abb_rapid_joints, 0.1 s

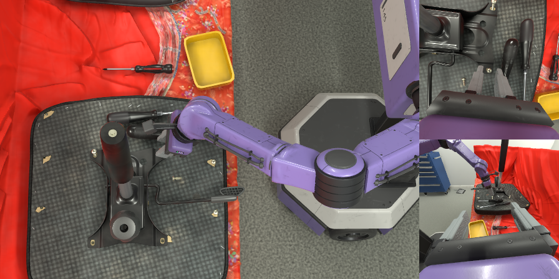R joints 136 38 10 80 67 -91 77, 574 -231 330, 9 96 -26, 98 -4 20, 94. L joints 111 33 49 86 78 54 33, 643 199 129, 39 -3 -92, -8 -100 0, 27. Torso joints 671. Camera 616 759 1609, -5 -36 -93, -100 2 5
T_ROB_R: MoveAbsJ [135.6,38.3,10.4,79.5,67.1,-91.1,77.2], vmax, fine, tool0;
T_ROB_R: g_MoveTo 94.0;
T_ROB_L: MoveAbsJ [110.8,33.4,49.2,86.0,78.4,54.2,33.0], vmax, fine, tool0;
T_ROB_L: g_MoveTo 27.4;
Set_torso [671.4];

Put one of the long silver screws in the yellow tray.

T_ROB_R: MoveAbsJ [135.5,38.3,10.4,79.5,67.1,-91.1,77.2], vmax, fine, tool0;
T_ROB_L: MoveAbsJ [109.2,32.5,49.3,84.5,78.3,53.3,33.2], vmax, fine, tool0;
